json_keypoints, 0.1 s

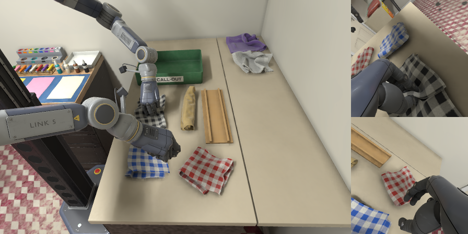R 512 -251 127, -1 10 -99, 100 6 -1, 32, tips 15 23 125, 24 70 126, 6 70 125, -10 41 66, -22 40 59. L 422 37 18, 2 -1 -100, -5 100 -1, 0, tips 14 -35 125, 24 -49 125, 3 -47 125, -10 -43 56, -22 -42 51. Base. Camera 602 -631 641, -8 71 -70, 100 4 -7
{"right": {"points": [513.4, -263.0, 245.9, 485.8, -252.1, 126.7, 538.0, -249.0, 126.4], "thumb": [15.0, 22.8, 124.8], "index": [24.0, 69.9, 125.6], "middle": [6.0, 70.4, 125.4], "ring": [-9.7, 40.6, 65.5], "little": [-21.5, 39.6, 59.0]}, "left": {"points": [420.5, 38.2, 137.7, 422.0, 47.1, 17.6, 422.9, 27.1, 17.8], "thumb": [14.2, -35.1, 124.5], "index": [24.1, -49.0, 125.3], "middle": [2.6, -47.3, 125.4], "ring": [-10.1, -42.7, 55.8], "little": [-21.9, -41.9, 51.1]}, "base": [0.0, 0.0, 0.000]}

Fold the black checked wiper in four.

{"right": {"points": [513.3, -263.1, 245.9, 485.9, -252.2, 126.7, 537.9, -249.0, 126.4], "thumb": [15.4, 22.1, 124.1], "index": [24.0, 69.8, 125.6], "middle": [6.0, 70.9, 125.6], "ring": [-9.7, 40.6, 65.7], "little": [-21.4, 39.6, 59.0]}, "left": {"points": [420.5, 38.6, 143.1, 422.1, 47.5, 23.0, 423.0, 27.5, 23.3], "thumb": [17.3, -54.7, 117.4], "index": [21.4, -41.1, 122.2], "middle": [4.8, -38.4, 120.5], "ring": [-10.6, -42.5, 55.9], "little": [-21.3, -41.2, 51.3]}}
